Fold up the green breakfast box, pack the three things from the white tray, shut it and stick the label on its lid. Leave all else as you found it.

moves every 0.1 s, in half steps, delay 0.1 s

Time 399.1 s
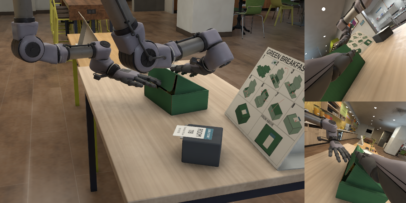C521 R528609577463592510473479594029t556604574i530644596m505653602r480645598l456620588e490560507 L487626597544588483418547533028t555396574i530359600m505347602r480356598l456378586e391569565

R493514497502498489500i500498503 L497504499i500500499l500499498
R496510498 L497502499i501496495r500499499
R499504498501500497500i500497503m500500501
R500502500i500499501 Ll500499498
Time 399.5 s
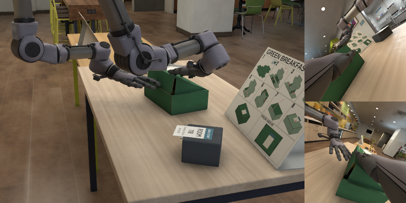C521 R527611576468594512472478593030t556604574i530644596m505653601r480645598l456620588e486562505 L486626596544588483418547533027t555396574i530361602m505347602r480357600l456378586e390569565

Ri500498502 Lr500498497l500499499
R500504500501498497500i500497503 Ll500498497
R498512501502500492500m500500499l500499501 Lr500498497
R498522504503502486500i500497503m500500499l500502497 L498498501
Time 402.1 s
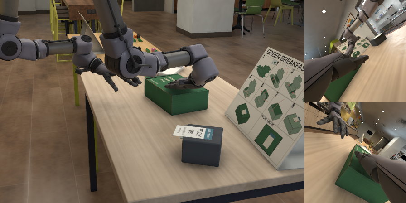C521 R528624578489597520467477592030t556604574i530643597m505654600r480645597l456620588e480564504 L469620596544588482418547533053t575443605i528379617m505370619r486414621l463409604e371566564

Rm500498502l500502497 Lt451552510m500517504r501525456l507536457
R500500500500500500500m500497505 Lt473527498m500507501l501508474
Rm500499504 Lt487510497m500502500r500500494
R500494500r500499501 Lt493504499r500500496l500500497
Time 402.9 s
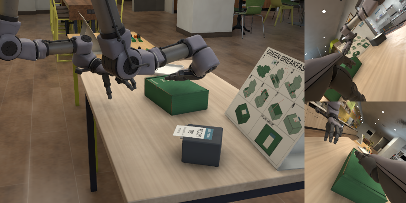C521 R528614578489597520467477592029t556604574i530643597m505653602r480644598l456620588e478564504 L469620596544588482418547533096t515512623i526394624m505394625r489460566l473463560e371566564

R501418502m500501499
R500424500
R500456500
R500486500
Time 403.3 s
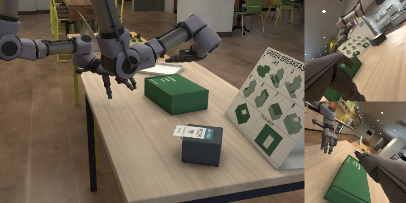C521 R528597578489597520467478592029t556604574i530643597m505654602r480644598l456620588e476564505 L469620596544588482418547533096t515512623i526394624m505394625r489460566l473463560e371566564

hold
hold
hold
B498496498
B494488496
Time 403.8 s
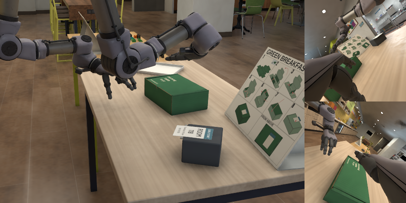C521 R528597578489597520467478592029t556604574i530643597m505654602r480644598l456620588e477564505 L469620596544588482418547533096t515512623i526394624m505394625r489460566l473463560e371566564

B491480494
R501502494 B487473491
B484467489
B480461487
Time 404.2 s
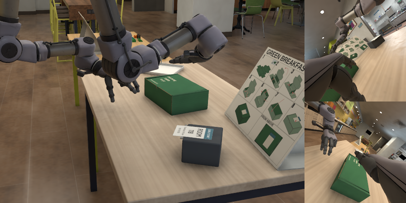C521 R532597565489597520469477593029t556604574i530643597m505654602r480644598l456620588e478564496 L473620585543588481419547535096t515512623i526394624m505394625r489460566l473463560e374566557

B478455485
B475450483
B473445481
L499500496 B471443480
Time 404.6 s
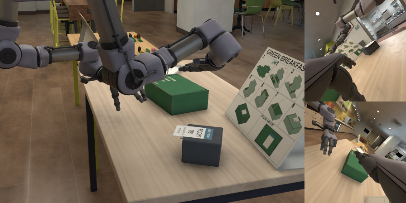C521 R538597537490597521474478594029t556604574i530643597m505654602r480644598l456620588e482564472 L481620559542588479421547539096t515512623i526394624m505394625r489460566l473463560e380566538

B469440479
B469438479
B469438479
B469439479
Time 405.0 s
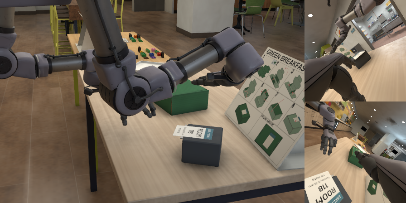C521 R545597499492597521480478595029t556604574i530643597m505654602r480644598l456620588e484564439 L489620525541588477424547544096t515512623i526394624m505394625r489460566l473463560e387566511

B470441480
B472443481
B472444481
B474449482
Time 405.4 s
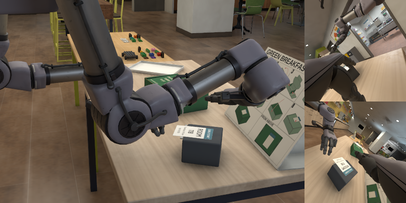C521 R549597463493597522486477596029t556604574i530643597m505654602r480644598l456620588e484564405 L495620492539588474426547549096t515512623i526394624m505394625r489460566l473463560e392566483

B477453484
B480458486
B483465488
B486471490
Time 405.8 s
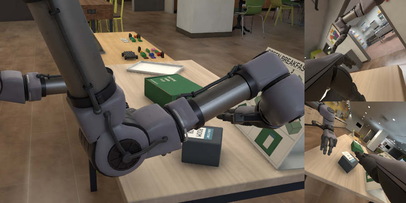C521 R551597434494597522491478597029t556604574i530643597m505654602r480644598l456620588e483564379 L498620466538588472429547552096t515512623i526394624m505394625r489460566l473463560e395566462

B489477492
B493485495
B496492498
hold
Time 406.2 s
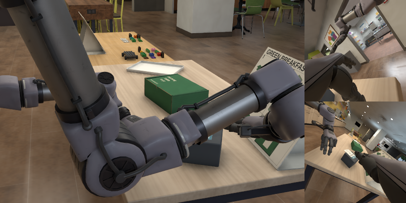C521 R551597422495597522493478597029t556604574i530643597m505654602r480644598l456620588e482564366 L499620455538588471430547553096t515512623i526394624m505394625r489460566l473463560e396566451

hold
hold
hold
hold
